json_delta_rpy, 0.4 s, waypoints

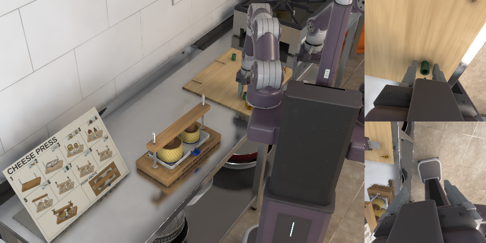R 283 48 299, 0 0 -100, 0 -100 0, 94. L 444 303 34, 0 0 -100, -24 -97 0, 42. Base. Camera -1354 89 1361, 74 21 -64, 28 -96 0

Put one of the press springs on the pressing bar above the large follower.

{"right": {"position": {"x": -0.5, "y": 0.1, "z": 0.1}}, "left": {"position": {"x": -0.2, "y": -0.2, "z": 0.4}, "grip": 0.00}, "base": {"forward": 0.1, "left": -0.1, "turn_left": 0.0}}
